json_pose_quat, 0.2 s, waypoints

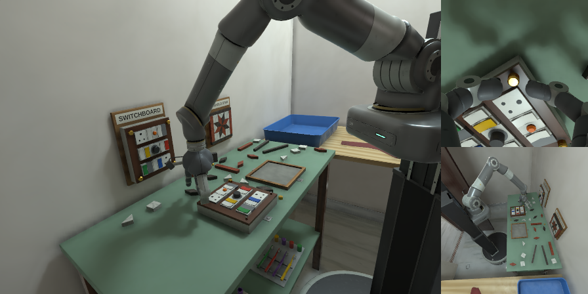R 624 -75 878, 0 3 -100, 27 -96 -3, 26, tips 0 -26 157, 30 116 165, 0 23 160, -30 117 163. Base. Camera 532 602 1291, 2 -94 -33, -100 0 -8
{"arm": {"position": [0.624, -0.075, 0.878], "rotation": [0.017, -0.991, -0.136, -0.002], "gripper": 0.026, "thumb": [0.000, -0.026, 0.157], "index": [0.030, 0.116, 0.165], "middle": [0.000, 0.023, 0.160], "ring": [-0.030, 0.117, 0.163]}, "base": [0.000, 0.000, 0.000]}

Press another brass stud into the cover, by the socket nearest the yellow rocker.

{"arm": {"position": [0.625, -0.074, 0.880], "rotation": [0.001, -0.990, -0.138, 0.000], "gripper": 0.027, "index": [0.030, 0.123, 0.158], "middle": [0.000, 0.024, 0.160], "ring": [-0.030, 0.123, 0.158]}}
